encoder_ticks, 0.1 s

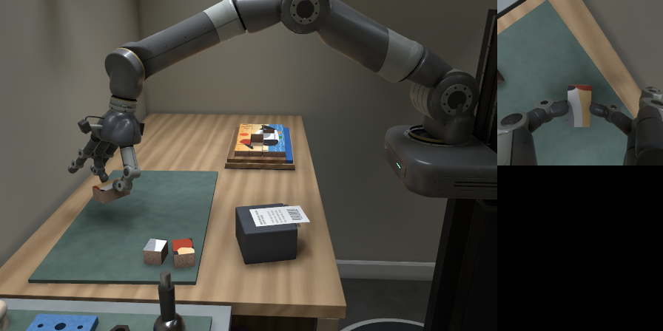R joints -7 55 -4 59 -2 63 18, 830 107 98, 21 17 -96, 79 -61 7, 33, tips 0 -31 158, 30 113 167, 0 25 160, -30 113 167. Torso joints 765. Base. Camera 457 1046 527, 5 -93 -37, -100 -5 0
1970,2673,2002,2723,2024,2760,2253,33,0,-31,158,30,113,167,0,25,160,-30,113,167,765,0,0,2048

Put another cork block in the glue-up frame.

2026,2605,2024,2847,2038,2710,2170,18,0,-29,157,30,118,162,0,23,159,-30,118,162,765,0,0,2048
